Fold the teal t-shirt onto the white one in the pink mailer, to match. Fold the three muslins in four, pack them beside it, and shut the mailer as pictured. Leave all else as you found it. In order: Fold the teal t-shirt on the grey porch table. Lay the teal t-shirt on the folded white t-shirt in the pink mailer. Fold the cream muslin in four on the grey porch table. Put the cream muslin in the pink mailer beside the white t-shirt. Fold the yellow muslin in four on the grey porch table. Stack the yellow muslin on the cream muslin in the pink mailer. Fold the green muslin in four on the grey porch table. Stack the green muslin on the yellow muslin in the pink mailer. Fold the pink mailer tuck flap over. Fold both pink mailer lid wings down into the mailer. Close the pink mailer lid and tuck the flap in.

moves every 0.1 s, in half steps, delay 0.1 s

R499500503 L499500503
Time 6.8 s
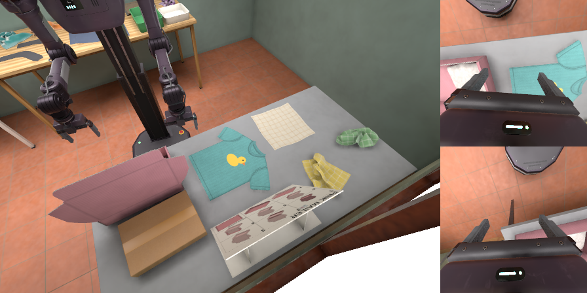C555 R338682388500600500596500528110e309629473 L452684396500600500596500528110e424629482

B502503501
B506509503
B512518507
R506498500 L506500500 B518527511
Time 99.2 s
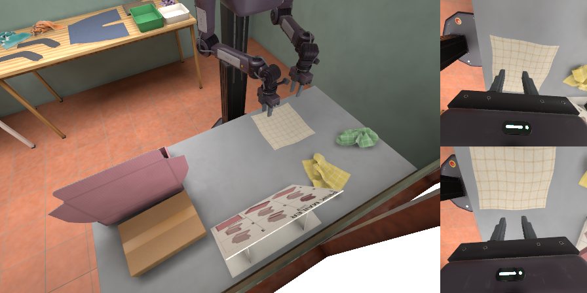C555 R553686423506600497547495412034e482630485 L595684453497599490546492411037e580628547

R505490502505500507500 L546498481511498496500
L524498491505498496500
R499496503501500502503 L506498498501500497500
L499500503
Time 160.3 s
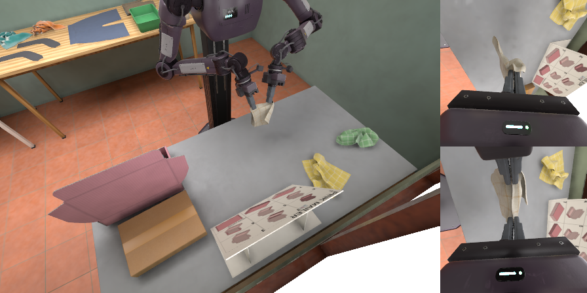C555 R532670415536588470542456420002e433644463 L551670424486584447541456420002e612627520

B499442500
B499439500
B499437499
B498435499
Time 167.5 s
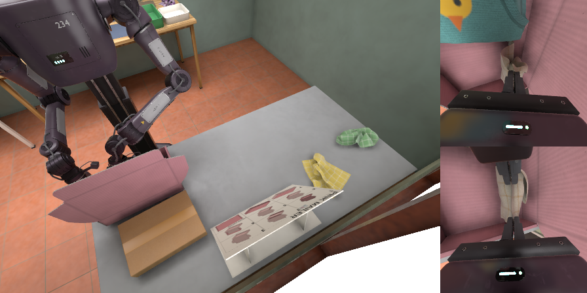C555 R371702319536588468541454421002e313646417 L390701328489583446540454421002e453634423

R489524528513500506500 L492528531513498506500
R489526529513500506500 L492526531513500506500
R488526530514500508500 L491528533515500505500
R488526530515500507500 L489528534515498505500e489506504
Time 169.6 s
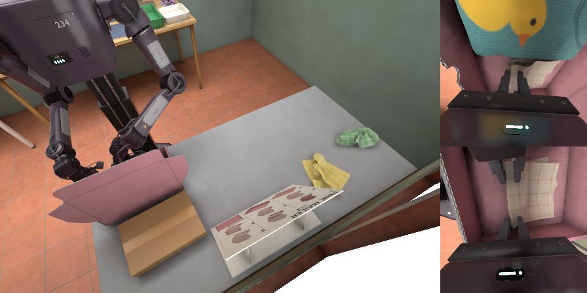C555 R365715334526596492545481413016e316645420 L383714344479593469545481413016e446639427

hold
hold
hold
R496498501
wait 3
R496496508 L496496508
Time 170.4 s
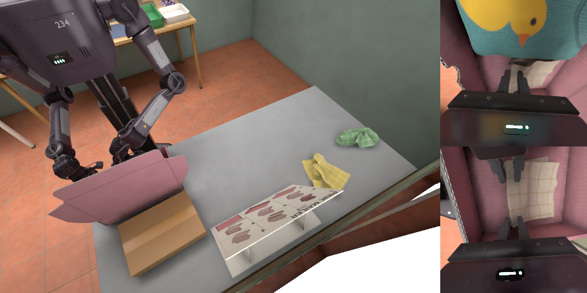C555 R364715334526596492545481413016e317645420 L383714344479593469545481413016e446639427

R493492515500500500503 L492492514498500501503
R492486518e486496514 L492488518
R493482515e484498510 L492484518
R495488510e486500503 L495488510
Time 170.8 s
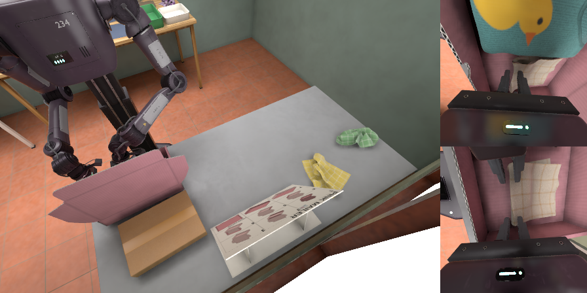C555 R363713337525596492545481413016e315644422 L382712347479593469545481413016e446639429

Re485502495
L501498502
R499490503e494500500 L498490505
R496476508500500500507 L498478507500500500508
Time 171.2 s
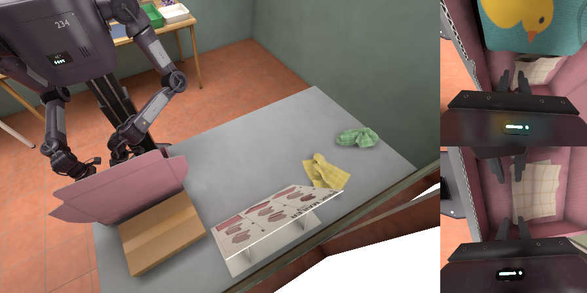C555 R363712338525596492545481413019e312644422 L382711347479593469545481413019e447639430

R498460507499500503500 L507460508501500497500
R505444502499500504507 L520444508503500497507
R512430498498502507500 L531430510505500496500
R516420496496502508507 L541420513506500494506
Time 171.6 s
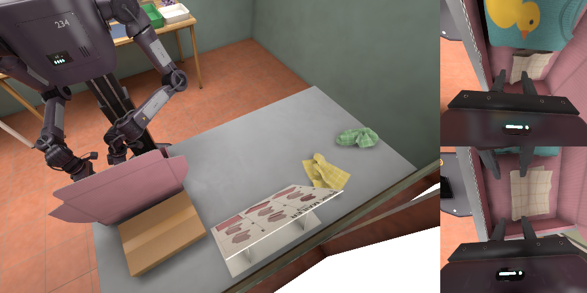C555 R363701338523597491545481413033e313644423 L385701349480593470545481413034e447639431

R514426497496502508500 L542426510504498494500e501494480
R509440497498502507500 L537440508504498494500e519480465
R506466500499500504500 L521466505e517482470
R503490501 L508488504
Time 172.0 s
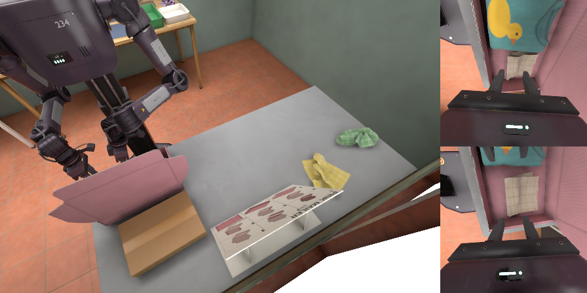C555 R366687337518598489545482412040e313644420 L393686351485595472545482413040e449637427

hold
hold
L498500501
hold
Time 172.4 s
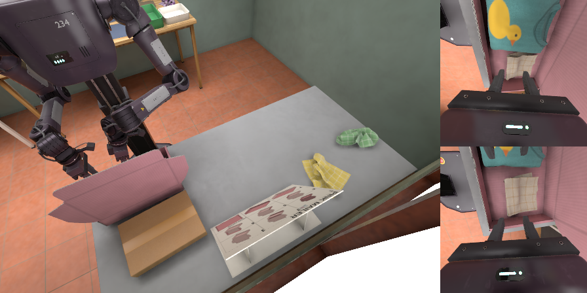C555 R366686337517598489545482412040e313645420 L393686351485595473545482412040e450636426

L498500501
L496500501
L496500501
L498500501
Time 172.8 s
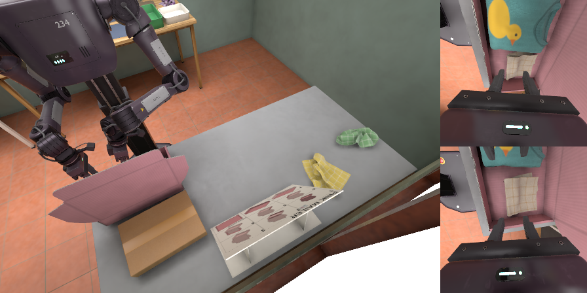C555 R366686337517598489545482412040e313645420 L393686351485595473545483412040e449637426

hold
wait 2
B501504500
B501509500
B502515500
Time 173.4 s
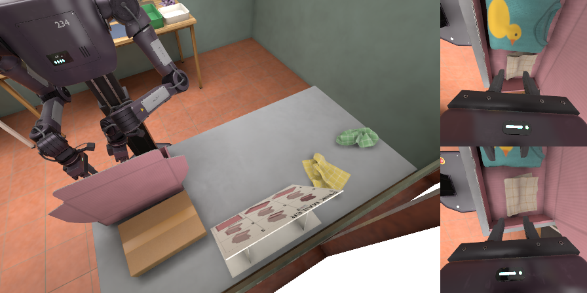C555 R366686337518598489545482412040e314645420 L393686351485595473545483412040e450637426

B503521500
B503526500
B504530501
B505534501
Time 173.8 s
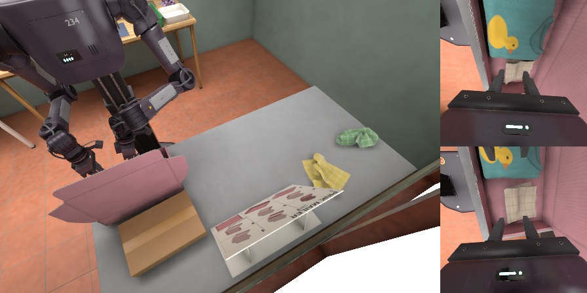C555 R375686340518598489545482412040e322645423 L402686354485595473545483412040e458637429

B505539501
B505543500
B506547500
B507551501
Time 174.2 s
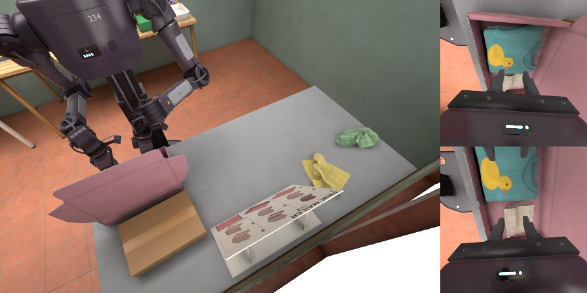C555 R391686346518598489545482413040e338645428 L418686359485595473545483413040e474637434

B507554501
B508557501
B508560501
B508562501
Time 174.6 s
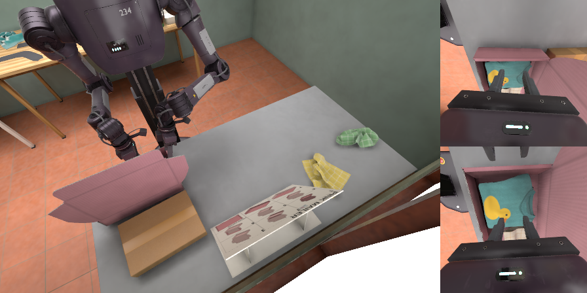C555 R414686354517598489545482413040e361645436 L441686368485595473545483413040e497637443

B508564500
B509565500
B509566501
B509567501
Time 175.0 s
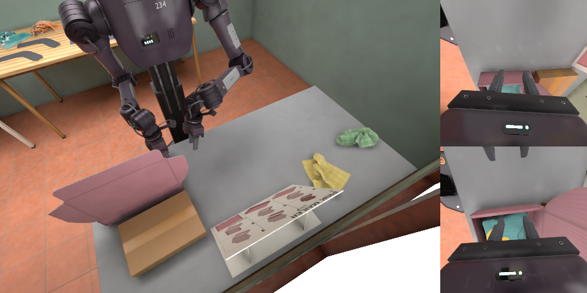C555 R442686364517598489545482413040e388645446 L468686377485595473546483413040e524637452

B509568501
B509567501
B508567501
B508566501
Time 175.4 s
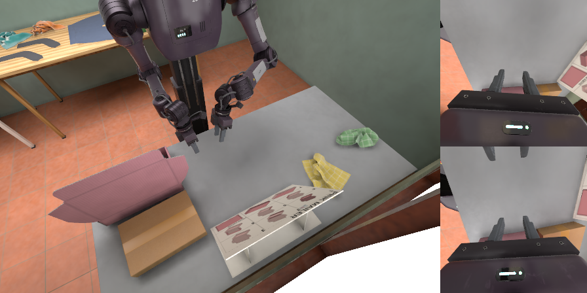C555 R471686374517598489546482413040e417645456 L497686388485595473546483413040e553637463

B509564501
B509562501
B508561501
B507559500
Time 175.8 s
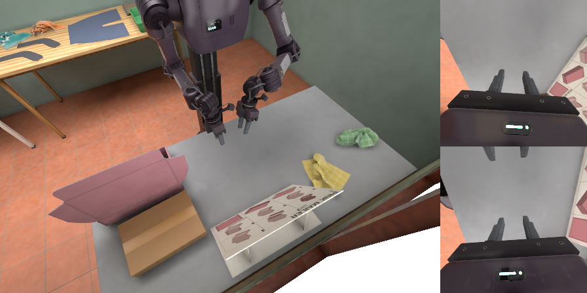C555 R498686384517598489546482413040e444645465 L525686397485595473546483413040e580637473

B507555500
B507551501
B507548501
B506544501
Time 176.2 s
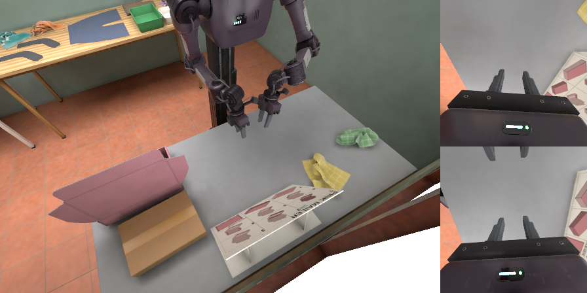C555 R522686392517598489546482413040e468645474 L549686406485595473546483413040e604637482

B505540500
B504536500
B504532500
B504527501
